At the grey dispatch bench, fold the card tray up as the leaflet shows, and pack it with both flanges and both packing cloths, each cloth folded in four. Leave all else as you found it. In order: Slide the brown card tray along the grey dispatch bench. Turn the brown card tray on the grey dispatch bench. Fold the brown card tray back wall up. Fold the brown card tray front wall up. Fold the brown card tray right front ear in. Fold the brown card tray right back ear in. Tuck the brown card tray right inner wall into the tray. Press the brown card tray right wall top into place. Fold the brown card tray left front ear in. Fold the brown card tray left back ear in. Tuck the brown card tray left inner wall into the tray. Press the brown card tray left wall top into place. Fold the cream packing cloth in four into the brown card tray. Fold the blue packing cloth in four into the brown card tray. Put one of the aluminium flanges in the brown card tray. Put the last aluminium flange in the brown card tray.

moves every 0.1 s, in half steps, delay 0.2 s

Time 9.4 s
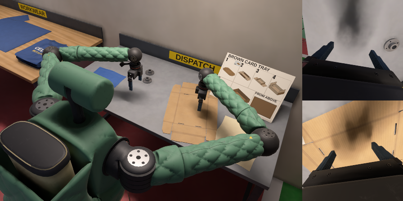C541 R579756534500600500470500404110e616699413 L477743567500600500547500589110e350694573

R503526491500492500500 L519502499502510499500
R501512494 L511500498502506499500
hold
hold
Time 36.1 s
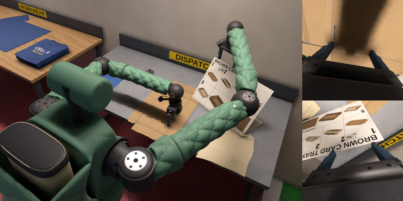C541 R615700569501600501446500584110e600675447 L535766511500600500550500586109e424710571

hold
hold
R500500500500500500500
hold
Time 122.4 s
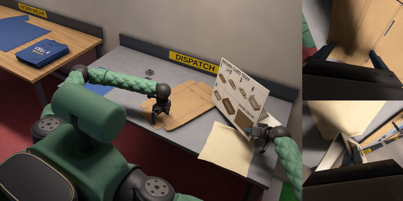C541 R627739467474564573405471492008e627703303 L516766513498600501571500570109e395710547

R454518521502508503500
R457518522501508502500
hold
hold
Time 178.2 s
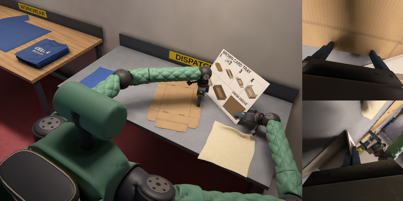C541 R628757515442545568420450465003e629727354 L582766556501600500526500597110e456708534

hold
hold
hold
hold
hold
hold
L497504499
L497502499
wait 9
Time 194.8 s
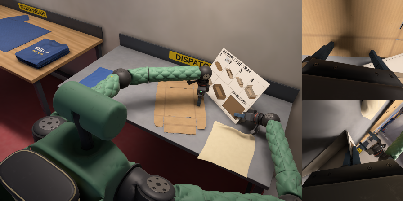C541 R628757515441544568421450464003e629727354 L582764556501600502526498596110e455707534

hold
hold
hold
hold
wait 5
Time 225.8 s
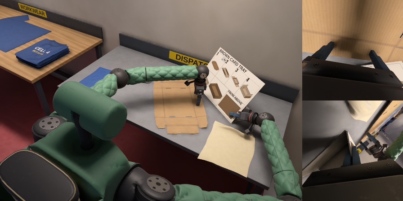C541 R621757516442544569421450465003e629728354 L577764558500600501503499600110e451708536

L496502501498498501500
R496498501
L496504501498498501500
L497504499498496501500
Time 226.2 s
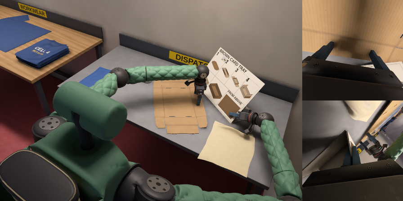C541 R621757516443544569420450466003e629728353 L577764558500600501502499600110e452707536

R496498498
L497504499500498500500
R496496498 L496504501500498500500
R496496501
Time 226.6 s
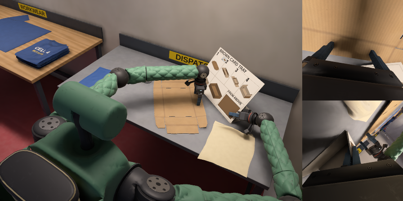C541 R620757516443544569420450466003e629728353 L578764558500600500500500600110e452707536

L496504501500498500500
L497504499
R496498498 L497504499501498502500
R496498498
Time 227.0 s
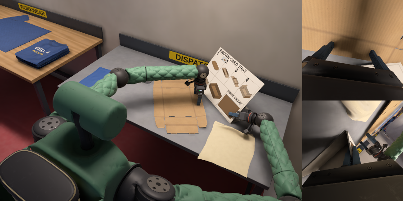C541 R620757516443544569420450466003e629728353 L578764558501600500499500600110e451707536

L497502499501498502500
R496496501
L497504499500498500500
hold
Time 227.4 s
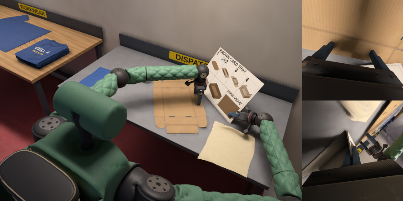C541 R620757516443544569420450466003e629728353 L578764558500600500498500600110e452707536

R494498499
Re499496517 L496504501501498502500
hold
hold
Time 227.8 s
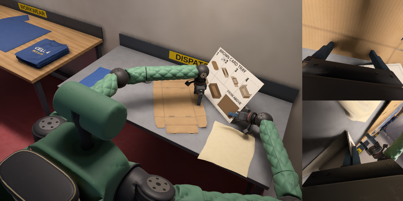C541 R619757516443544569420450466003e629728353 L578764558501600500496500600110e452707536

R497496499 L498504501
R496496501502500499500 L498504501503498501500
hold
R494496499 L497504499503498501500
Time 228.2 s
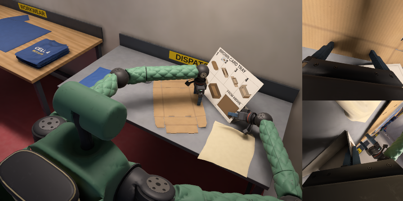C541 R619757516443544569420450466003e629727353 L578764558500600499495501600110e452707536

hold
L496502501503498501500
hold
R496496501
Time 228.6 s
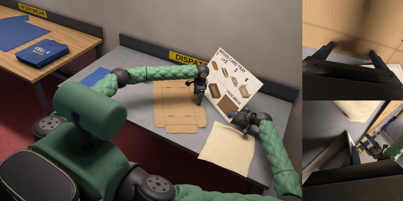C541 R619757516444545569420450467003e629727353 L578764558500600499494501600110e452707536

L498504501503500501500
L498504501503498501500
hold
R494498499
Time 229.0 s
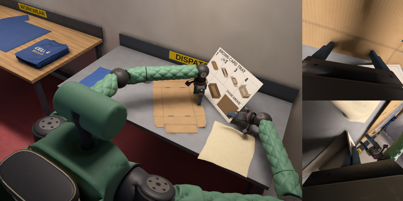C541 R618757516444545570420450467003e629727353 L578764558501600499492501600110e452707536

L496504501503500501500
L496504501503498501500
R497496499
R497496499
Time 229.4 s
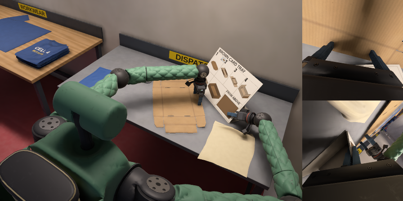C541 R618757516444545570420450467003e629727353 L578764558501600499491501600110e452708536

R497496499 L498502501504500502500
R496496501 L498504501504498502500
hold
hold
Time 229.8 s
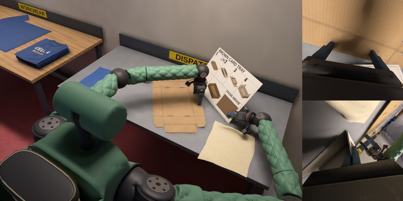C541 R618757516444545569420450467003e629727353 L578764558501600499490501599110e452708536

L496502501
R497496499
hold
hold
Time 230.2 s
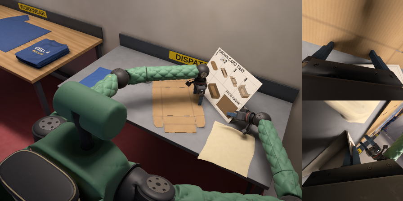C541 R618757517444545569420450467003e629727353 L578764558500600498489502599110e452708536

hold
hold
hold
hold
hold
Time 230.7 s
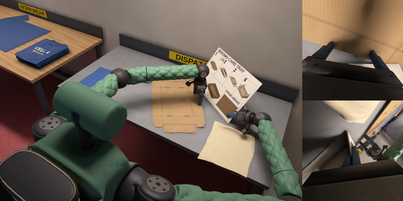C541 R617757517443545569420450467003e629727353 L578764558501600498489502599110e452708536

hold
hold
hold
hold
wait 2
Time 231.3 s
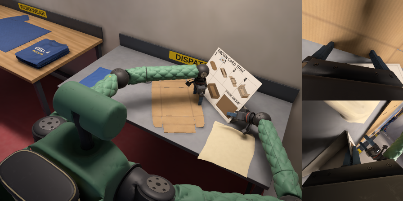C541 R617757517443545569420450466003e629727353 L578764558501600498488502599110e452708536

hold
hold
hold
hold
L496504501
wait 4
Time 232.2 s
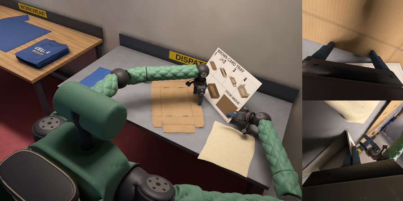C541 R617757517443545569420450466003e629727353 L578764558501600499488501599110e452708536

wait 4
L494504502
L494504502503504501500
L492504503503506501500
L491504504503508501500
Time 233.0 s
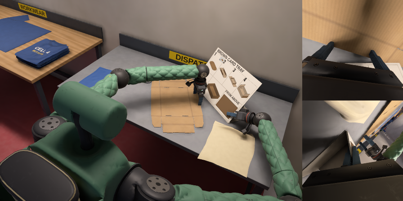C541 R617757517443544569420450466003e629727353 L578764558501600499488501599110e452708536

L491504504504508502500
L491504504504508502500
L491504504504510502500
L489504505504510502500
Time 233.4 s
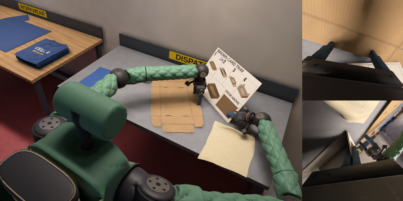C541 R617757517443544569420450466003e629727353 L577764558501600499492501600110e452708536

L491504504501508502500
L491504504501508502500
L489504502501506502500
L489504502501506502500
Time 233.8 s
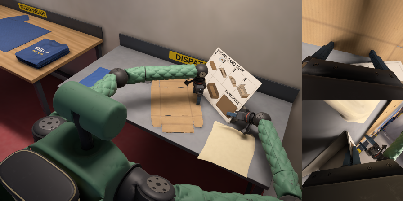C541 R617757517443544569420450466003e629727353 L577764559501600499497501600110e451708537

hold
L494504502501504502500
hold
hold
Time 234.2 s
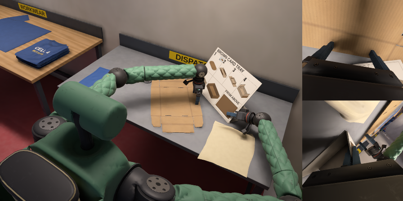C541 R617757517443544569420450466003e629727353 L576764560501600500501500600110e450708537

hold
hold
hold
hold
hold
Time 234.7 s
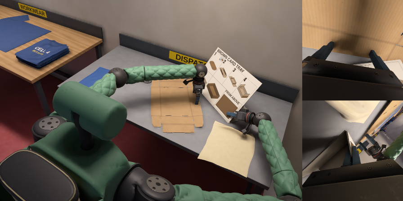C541 R617757517443544569420450466003e629727353 L575764560501600500502500600110e450708537

hold
hold
hold
hold
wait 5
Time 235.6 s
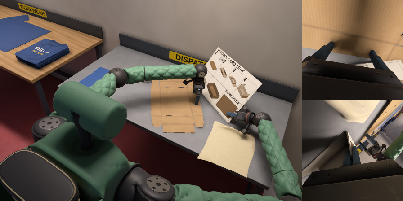C541 R617757517443544569420450466003e629727353 L575764560501600500502500600110e450708537

hold
hold
hold
hold
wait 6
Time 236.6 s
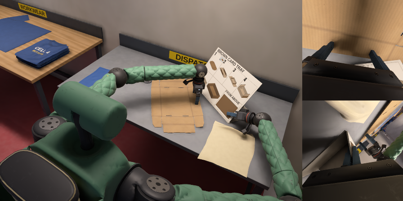C541 R617757517443544569420450466003e629727353 L575764560501600500502500600110e450708537

hold
hold
hold
hold
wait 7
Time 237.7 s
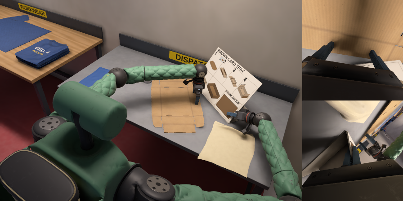C541 R617757517443544569420450466003e629727353 L575764560501600500502500600110e450707537

hold
hold
hold
hold
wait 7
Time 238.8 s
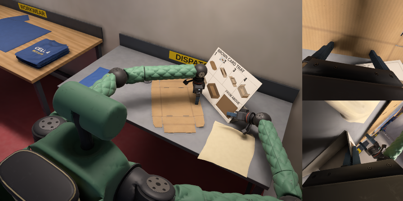C541 R617757517443544569420450466003e629727353 L575764560501600501502499600110e450707537

hold
hold
hold
hold
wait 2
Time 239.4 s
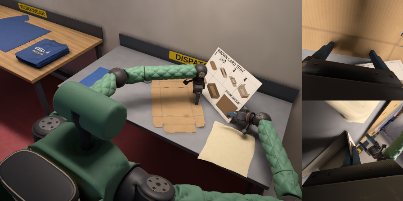C541 R617757517443544569420450466003e629727353 L575764560501600501502499600110e450707537

hold
hold
hold
hold
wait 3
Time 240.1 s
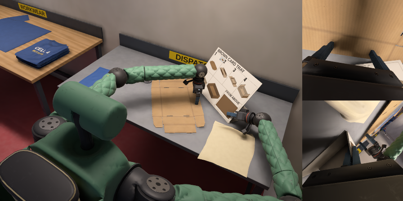C541 R617757517443544569420450466003e629727353 L575764560501600501502499600110e450707537

hold
hold
hold
hold
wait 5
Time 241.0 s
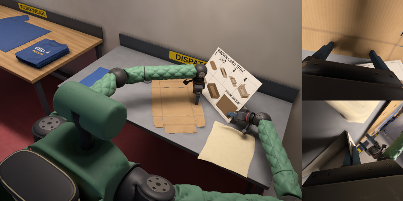C541 R617757517443544569420450466003e629727353 L575764560501600501502499600110e450707537

hold
hold
hold
hold
hold
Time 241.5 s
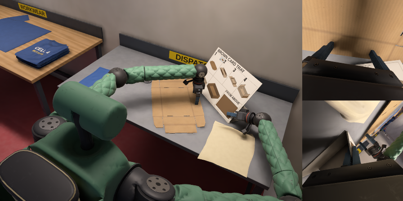C541 R617757517443544569420450466003e629727353 L575764560501600501502499600110e450707537

hold
hold
hold
hold
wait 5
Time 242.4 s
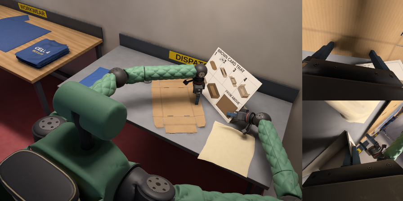C541 R617757517443544569420450466003e629727353 L575764560501600501503499600110e449707537

hold
hold
hold
hold
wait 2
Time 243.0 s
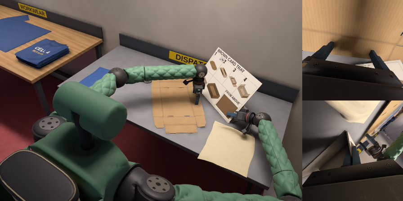C541 R617757517443544569420450466003e629727353 L575764560501600501502499600110e449707537

hold
hold
hold
hold
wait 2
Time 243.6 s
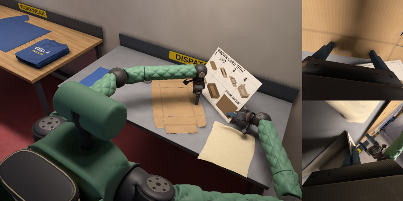C541 R617757517443544569420450466003e629727353 L575764560501600501502499600110e449707537

hold
hold
hold
hold
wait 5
